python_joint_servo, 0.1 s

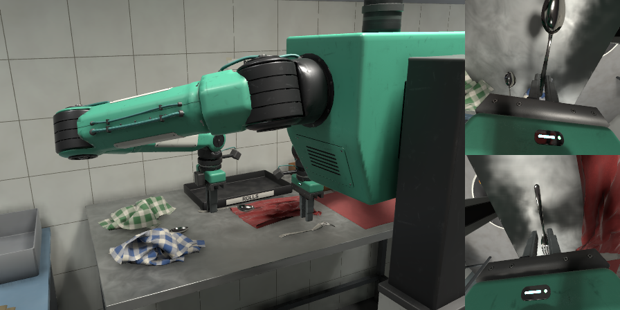R joints 67 32 -104 124 59 -80 15, 361 -84 57, -1 0 -100, 99 -13 -1, 20. L joints 74 48 -98 120 70 -78 -18, 457 189 113, 1 -1 -100, -100 5 -1, 10. Torso joints 780. Base. Camera -508 642 567, 85 -46 -27, -48 -87 -3
right.servo_j([1.167, 0.560, -1.819, 2.164, 1.028, -1.403, 0.255])
right.gripper.move(0.020)
left.servo_j([1.289, 0.839, -1.703, 2.100, 1.217, -1.368, -0.312])
left.gripper.move(0.010)
torso.move(0.780)
base.move(0.000, 0.000, 0.000)

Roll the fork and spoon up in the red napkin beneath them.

right.servo_j([1.171, 0.571, -1.817, 2.163, 1.033, -1.399, 0.242])
left.servo_j([1.282, 0.843, -1.707, 2.111, 1.206, -1.365, -0.303])
left.gripper.move(0.008)
